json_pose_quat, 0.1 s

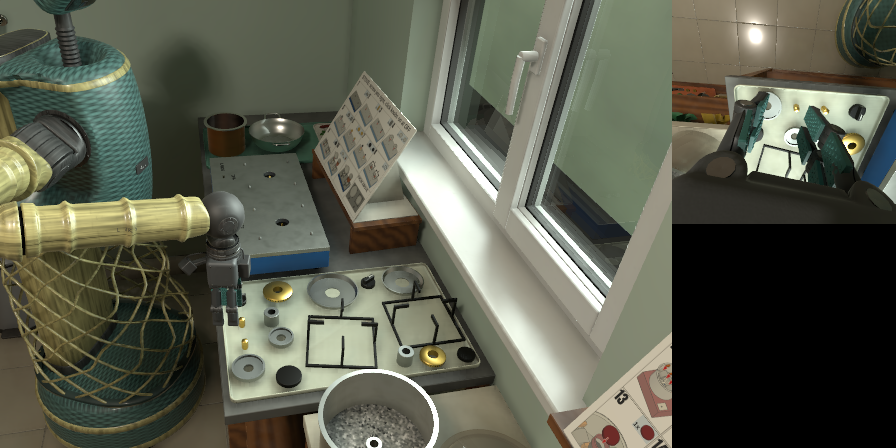R 605 -411 161, 1 0 -100, -24 97 -1, 48. Base. Camera 982 -1243 1006, -16 81 -57, 97 23 5
{"arm": {"position": [0.605, -0.411, 0.161], "rotation": [0.003, -0.119, 0.993, -0.003], "gripper": 0.048}, "base": [0.000, 0.000, 0.000]}

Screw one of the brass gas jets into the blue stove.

{"arm": {"position": [0.598, -0.352, 0.135], "rotation": [0.003, -0.175, 0.984, 0.002]}}
